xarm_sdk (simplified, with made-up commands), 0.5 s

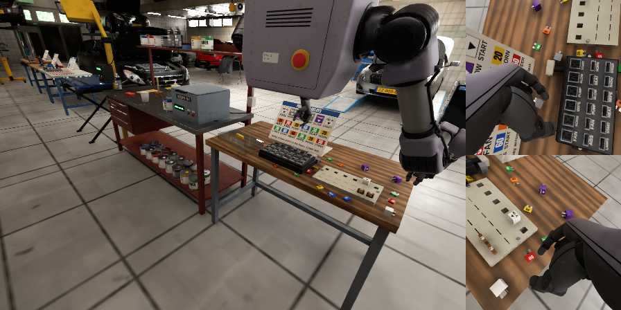R 482 -360 142, -39 13 -91, 87 36 -33, 23, tips 15 20 124, 23 73 125, 5 43 75, -11 40 67, -27 38 60. L 598 259 217, -46 34 -82, -51 65 56, 24, tips 15 -20 124, 23 -73 125, 5 -44 74, -11 -40 66, -27 -38 59. Base. Camera -615 -332 631, 65 60 -46, 69 -72 4
right.set_servo_cartesian([481.5, -360.3, 142.4, -160.3, -15.1, 107.4])
right.set_gripper_position(206)
right.move_thumb(15.3, 19.8, 124.4)
right.move_index(22.8, 72.7, 125.4)
right.move_middle(5.0, 43.3, 74.7)
right.move_ring(-11.3, 40.0, 66.5)
right.move_little(-27.1, 37.7, 59.9)
left.set_servo_cartesian([598.0, 258.7, 217.1, 145.4, -7.2, -136.7])
left.set_gripper_position(208)
left.move_thumb(14.5, -19.7, 124.0)
left.move_index(22.8, -72.7, 125.2)
left.move_middle(5.0, -43.7, 73.8)
left.move_ring(-11.3, -40.1, 66.3)
left.move_little(-27.1, -37.7, 59.5)
base.move(0.0, 0.0, 0.0)

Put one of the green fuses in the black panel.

right.set_servo_cartesian([470.4, -449.2, 69.2, -179.4, -1.4, 128.2])
right.move_thumb(15.2, 20.7, 124.2)
right.move_index(22.6, 72.9, 125.4)
right.move_middle(5.0, 43.6, 75.1)
right.move_ring(-11.3, 40.0, 66.6)
right.move_little(-27.1, 37.7, 60.0)
left.set_servo_cartesian([598.2, 259.0, 217.1, 145.4, -7.2, -136.8])
left.set_gripper_position(209)
left.move_thumb(14.4, -19.5, 124.0)
left.move_index(22.6, -72.8, 125.2)
left.move_middle(5.0, -43.5, 74.5)
left.move_ring(-11.3, -39.9, 66.8)
left.move_little(-27.0, -37.7, 58.8)
base.move(0.0, -0.1, 0.0)
